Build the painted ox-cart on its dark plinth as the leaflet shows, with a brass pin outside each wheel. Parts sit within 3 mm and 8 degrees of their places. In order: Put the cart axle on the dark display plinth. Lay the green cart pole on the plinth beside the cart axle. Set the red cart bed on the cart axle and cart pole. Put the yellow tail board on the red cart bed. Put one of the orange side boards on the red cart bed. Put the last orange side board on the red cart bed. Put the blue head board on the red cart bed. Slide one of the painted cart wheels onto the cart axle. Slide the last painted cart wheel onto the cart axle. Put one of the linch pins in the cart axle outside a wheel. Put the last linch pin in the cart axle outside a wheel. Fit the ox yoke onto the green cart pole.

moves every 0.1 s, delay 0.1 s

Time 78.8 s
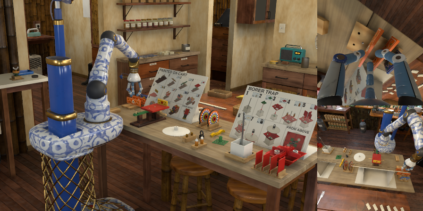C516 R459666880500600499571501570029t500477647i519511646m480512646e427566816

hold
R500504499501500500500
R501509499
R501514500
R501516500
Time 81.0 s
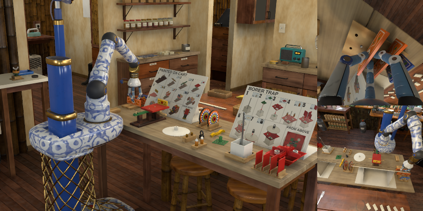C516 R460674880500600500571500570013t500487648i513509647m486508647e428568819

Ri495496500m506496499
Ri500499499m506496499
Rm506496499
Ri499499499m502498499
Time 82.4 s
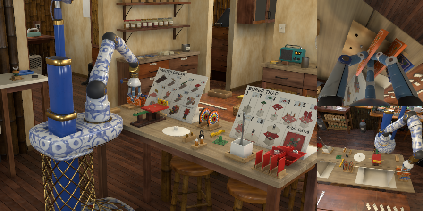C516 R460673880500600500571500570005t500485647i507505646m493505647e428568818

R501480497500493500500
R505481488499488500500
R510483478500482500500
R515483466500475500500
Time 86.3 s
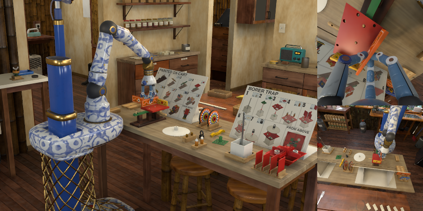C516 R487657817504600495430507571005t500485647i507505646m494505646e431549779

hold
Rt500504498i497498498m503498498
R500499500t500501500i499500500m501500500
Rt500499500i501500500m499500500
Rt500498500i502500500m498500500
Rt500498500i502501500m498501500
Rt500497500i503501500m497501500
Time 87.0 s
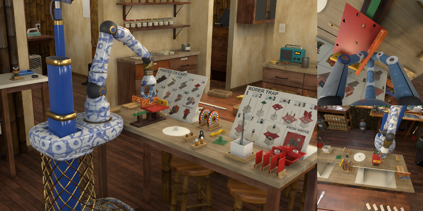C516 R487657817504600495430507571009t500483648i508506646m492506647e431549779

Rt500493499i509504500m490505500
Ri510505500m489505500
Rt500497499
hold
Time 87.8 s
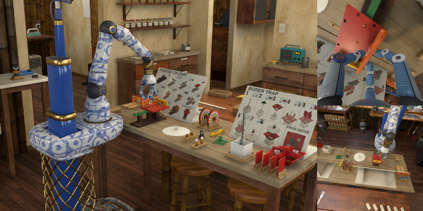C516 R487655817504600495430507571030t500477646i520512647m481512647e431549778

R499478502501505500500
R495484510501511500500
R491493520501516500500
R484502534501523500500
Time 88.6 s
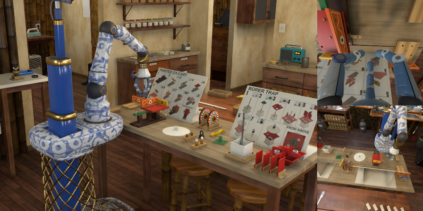C516 R476651840502600496479504598030t500477646i520512647m480512647e430550784

R473514556502535500500
R476515557503536500500
R480516558503536500500
R489517555502533500500
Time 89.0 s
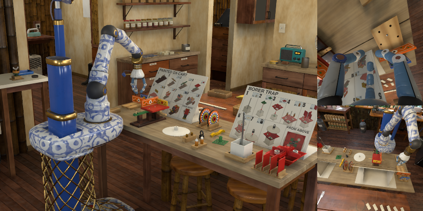C516 R465657865501600497531502595030t500477646i520512647m480512647e430557801

R497517552502531500500
R506516541502524500500
R512514529502517500500
R513509518502510500500
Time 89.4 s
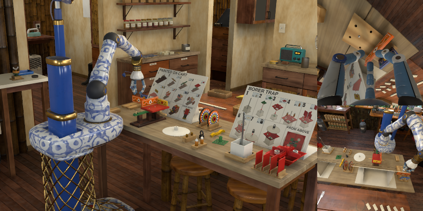C516 R465664885500600498566502575030t500477646i520512647m480512647e430568818

R510505510502506500500
R506502504
hold
hold
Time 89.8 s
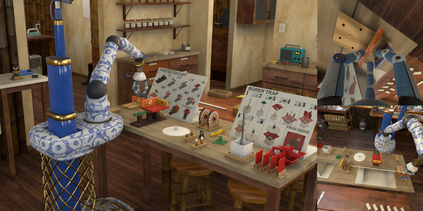C516 R468666889499600500572501570030t500477646i520512647m480512647e433573822

R500500500
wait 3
R500504499
R501509499
R501514500
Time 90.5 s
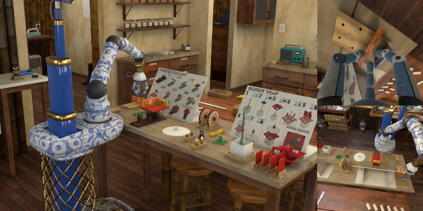C516 R468666888500600500571500570030t500477646i520512647m480512647e433573822

R501516500500500499500
R500514500
R500509500
R500504500
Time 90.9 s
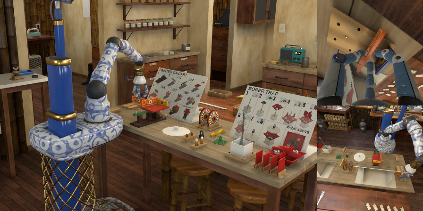C516 R469673889500600500571500570030t500477646i520512647m480512647e433576824

hold
hold
R500500499
hold
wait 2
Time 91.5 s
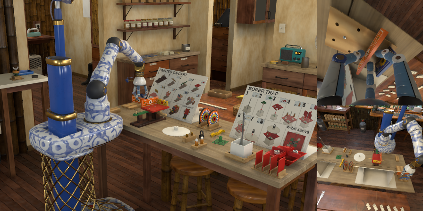C516 R469674888500600500571500570030t500477646i520512647m480512647e433576824

R499500500t500505500i495497500m504497500
R499500500500500501500
Rt500505500i495497500m504497500
Rt500505500i495497500m505497500
Rt500505500i495497500m505497500
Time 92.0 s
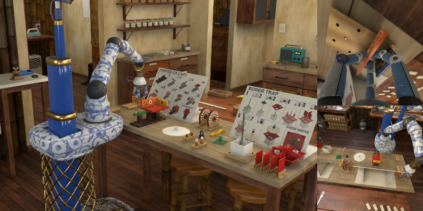C516 R468674888500600500571500570019t500482646i515509647m484509647e434576824

Rt500505500i495497500m505497500
Rt500501500i495497499m505497499
Rt500499499i499499499m505497499
Rt500499499m505496499
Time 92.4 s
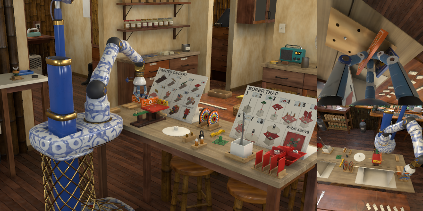C516 R468674888500600500571500570010t500485647i510507647m489507647e434576824

Rm505497500
Rt500504499i497497499m502498499
Rt500507497i493495496m505496496
hold
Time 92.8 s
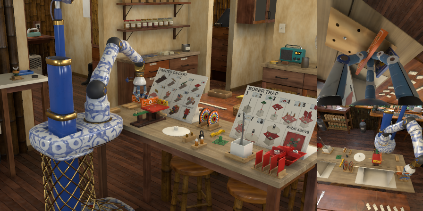C516 R468674888500600500571500570007t500484647i509506646m493505647e434576824

Rt500507497i495496497
Rt500506498m504496497
Ri496496498m504495497
Ri495496498m505496497
hold
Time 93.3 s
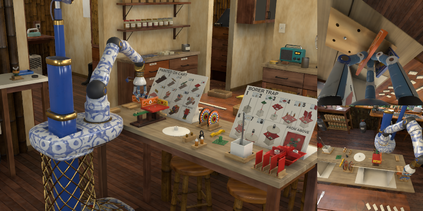C516 R468674888500600500571500570005t500485647i507505645m493505646e434576824

R500499500
R500494500
R500487499
R496478495
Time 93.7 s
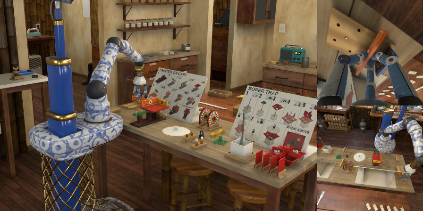C516 R468672888500600500571500570005t500485647i507505646m493505646e434576824

R492468491
R488458487
R486449483500501500500
R490448475500505500500
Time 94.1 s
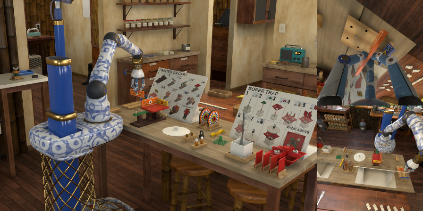C516 R465657884500600501572500570005t500485647i507505646m493505646e431568818

R498452466499511500500
R509461456499519500500
R518471450499524501500
R525481447499528501500
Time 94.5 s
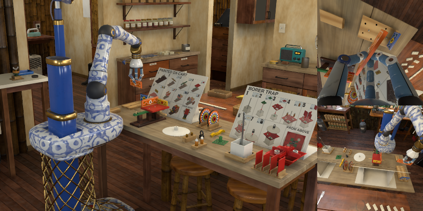C516 R465639868500600501584499554005t500485647i507505646m493505646e426556802

R530488446498530501500
R532493446498531500500
R533495446499531500500
R533496446499531500500
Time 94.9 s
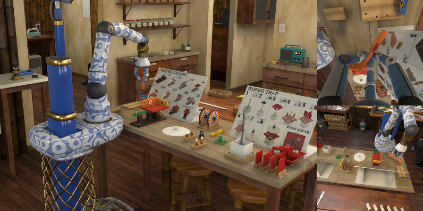C516 R477634845500600501599500513005t500485647i507505646m493505646e425550788

R533496446499531500500
R533497446499531500500
R533499446499531500500
R532504447499530500500
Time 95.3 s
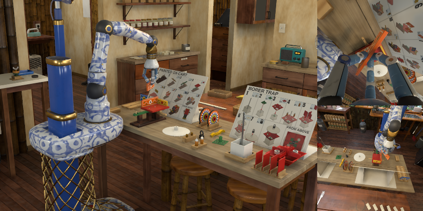C516 R491633822499600501595501468005t500485647i507505646m493505646e426548778

R532511449499529500500
R527522457499525500500
R521531466499520499500e513505514
R511533481499511499500
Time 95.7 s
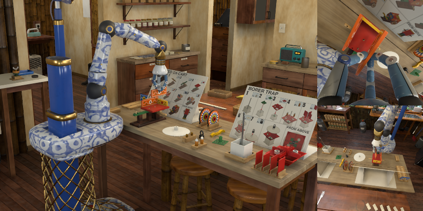C516 R503640802499600501574502433005t500485647i507505646m493505646e430549778

R504530492499504499500
R501522498
R500514500
R500506500
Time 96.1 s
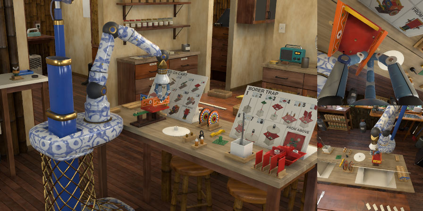C516 R505651798499600500570501428005t500485647i507505646m493505646e434551783

hold
hold
hold
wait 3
R500500500501500500500
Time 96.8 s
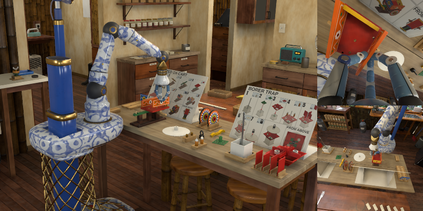C516 R505652798500600500570500429005t500485647i507505646m493505646e435551784

R499501500502500500500
R499503500503500501500i495495497
R499504500504500501500
R499504501504500500500
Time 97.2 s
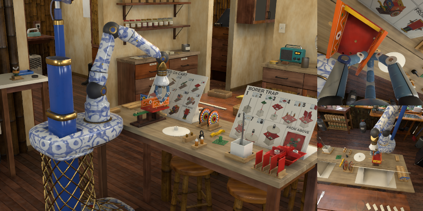C516 R504653798499600503570503429005t500485647i507505646m493505646e435551783

R499504501503499500500
R499504500
R500505500
R500505500
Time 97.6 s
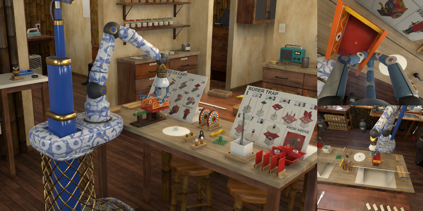C516 R504655799499600507571506429005t500485647i507505646m493505646e436551783

R500504500
R500503500
R500502500
hold
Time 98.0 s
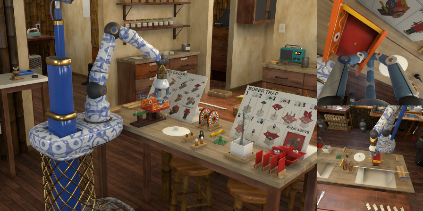C516 R504657799499600507571506429005t500485647i507505646m493505646e437551784

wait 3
Rt500503499i498498499m502498499
R500499500t500499500i499500500m501500500
Ri501500500m499500500
Rt500499500i502501500m498501500
Rt500498500i502501500
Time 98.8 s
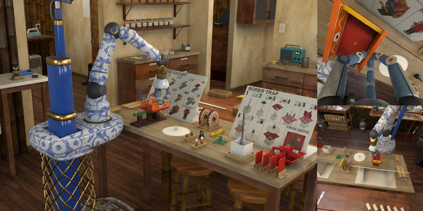C516 R504657799499600507571506429008t500483647i508506646m492506646e437551784

Rt500497500i503501500m497501500
Rt500492499i510505500m490505500
Rt500494499i510505500m490505500
Rt500498499m492504500
Rt500501500
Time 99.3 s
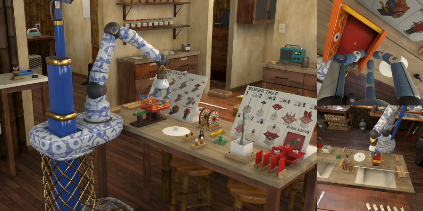C516 R504657799499600507571506429024t500476646i515509646m485509646e437551784

R500499500i502501500
R500494500
R500487500m499500500
R500481500
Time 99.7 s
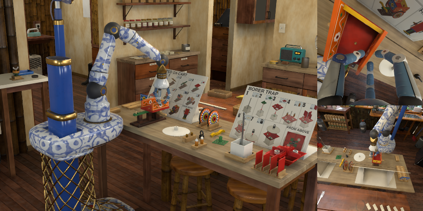C516 R504656799499600507571506429029t500477646i519511646m481511646e436551783

R499478501500499500500
R494482509500495500500
R487488519499489500500
R478492533499481499500
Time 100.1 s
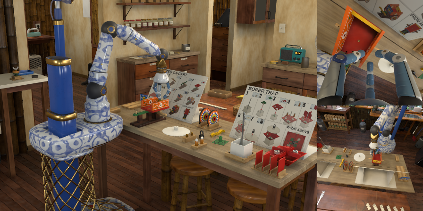C516 R503647800499600507573505432029t500477646i519512646m480511646e433549779

R471494543499475498500
R467496548499471499500
R465497551499469499500
R465498552500469499500
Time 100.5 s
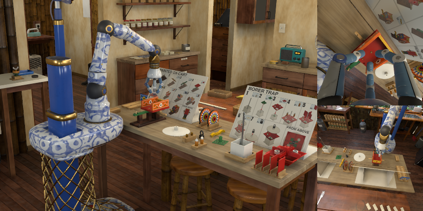C516 R492645817499600504592502460029t500477646i519512646m480511646e428548779

R465498552500469499500
R465498552499469500500
R465499552499469500500
R467501554500469500500
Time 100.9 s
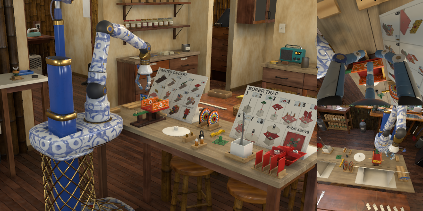C516 R477644839500600502600500505029t500477646i519512646m480511646e426549785

R471503554500470500500
R477508557500471500500
R486513558500475500500
R499519557500480500500
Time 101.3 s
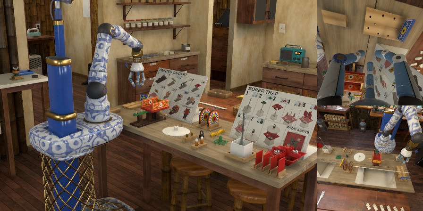C516 R465645863500600500587500549029t500477646i519512646m480511646e426554798

R510525554500484500500
R519528547501490500500
R525528539502495500500
R525524529
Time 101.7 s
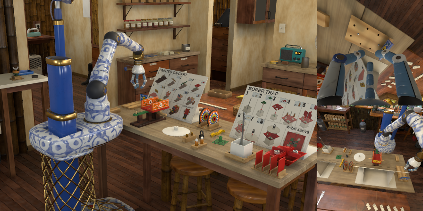C516 R467655887500600498573501569029t500477646i519512646m480511646e432569818

R522520521
R516513513
R510508508
R505503503
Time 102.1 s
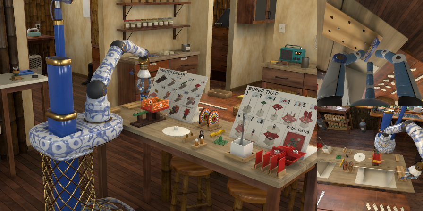C516 R476663896499600499571501570029t500477646i519512646m480511646e439582827

hold
hold
hold
hold
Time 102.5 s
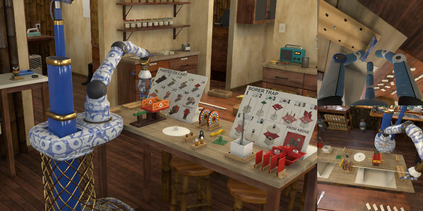C516 R477664897500600500572500570029t500477646i519512646m480511646e440583828

hold
R500500500
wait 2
R501504500500499500500
R501508500
R501513500
R500515499e497505506
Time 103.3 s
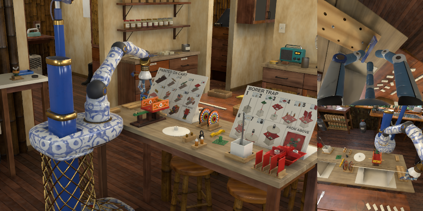C516 R478666897500600500571500570029t500477646i519512646m480511646e440583828

R500513499e497505505
R500509500e499503503
Re501501501
hold
